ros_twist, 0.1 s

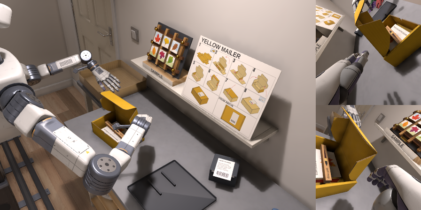R 527 -217 987, 20 21 -96, 59 75 29, 79, tips 15 0 124, 21 94 126, 4 94 126, -12 94 122, -28 95 107. L 600 246 959, 22 -14 -97, -13 98 -17, 30, tips 55 -104 74, 27 -144 97, 4 -153 102, -18 -145 97, -40 -123 85. Base. Camera -53 -1118 1899, 49 65 -58, 79 -61 -1

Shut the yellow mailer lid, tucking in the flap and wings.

right_twist: {linear: {x: -0.026, y: 0.087, z: -0.003}, angular: {x: 0.02, y: 0.03, z: 0.04}}
right_gripper: {position: 0.079}
right_thumb: {thumb_x: 0.000, thumb_y: 0.000, thumb_z: 0.000}
right_index: {index_x: 0.000, index_y: 0.000, index_z: 0.000}
right_middle: {middle_x: 0.000, middle_y: 0.000, middle_z: 0.000}
right_ring: {ring_x: 0.000, ring_y: 0.000, ring_z: 0.000}
right_little: {little_x: 0.000, little_y: 0.000, little_z: 0.000}
left_twist: {linear: {x: -0.050, y: -0.129, z: -0.006}, angular: {x: 0.01, y: -0.14, z: 0.07}}
left_gripper: {position: 0.030}
left_thumb: {thumb_x: 0.000, thumb_y: 0.000, thumb_z: 0.000}
left_index: {index_x: 0.000, index_y: 0.000, index_z: 0.000}
left_middle: {middle_x: 0.000, middle_y: 0.000, middle_z: 0.000}
left_ring: {ring_x: 0.000, ring_y: 0.000, ring_z: 0.000}
left_little: {little_x: 0.000, little_y: 0.000, little_z: 0.000}
cmd_vel: {linear: {x: 0.000, y: 0.000}, angular: {z: 0.00}}
